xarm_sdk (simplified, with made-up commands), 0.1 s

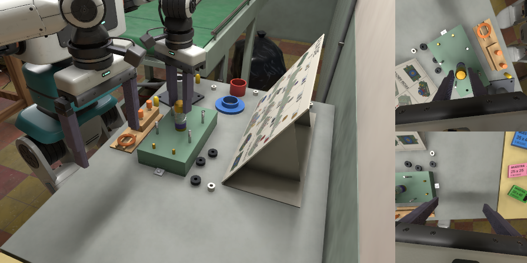R 439 -242 187, 0 0 -100, 0 -100 0, 128. L 426 17 129, 0 0 -100, -99 16 0, 40. Base. Camera 836 -555 577, -42 68 -61, 84 54 2
right.set_servo_cartesian([439.3, -241.6, 187.0, 180.0, 0.0, 0.0])
right.set_gripper_position(850)
left.set_servo_cartesian([426.1, 16.7, 129.2, 180.0, 0.1, -99.3])
left.set_gripper_position(265)
base.move(0.0, 0.0, 0.0)

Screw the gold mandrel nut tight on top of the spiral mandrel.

right.set_servo_cartesian([439.3, -241.7, 186.9, 180.0, 0.0, 0.0])
left.set_servo_cartesian([426.1, 16.7, 129.2, 180.0, 0.1, -71.8])
base.move(-0.1, 0.0, 0.0)
